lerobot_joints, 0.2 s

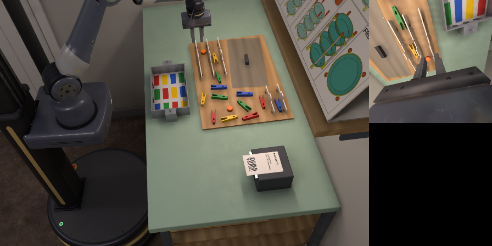R joints -29 46 61 0 73 -65, 544 274 972, 0 1 -100, -100 -7 0, 22. Torso joints 494. Base. Camera 542 -936 1922, -5 63 -77, 100 -2 -8
{"j1.pos": -29.3, "j2.pos": 46.1, "j3.pos": 60.9, "j4.pos": 0.4, "j5.pos": 72.9, "j6.pos": -64.9, "grip.pos": 20, "t1.pos": 493.7, "forward.pos": 0.0, "left.pos": 0.0, "turn_left.pos": 0.0}

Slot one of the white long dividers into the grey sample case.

{"j1.pos": -29.5, "j2.pos": 47.8, "j3.pos": 62.5, "j4.pos": 0.3, "j5.pos": 69.5, "j6.pos": -64.8, "grip.pos": 20, "t1.pos": 493.7, "forward.pos": 0.0, "left.pos": 0.0, "turn_left.pos": 0.0}
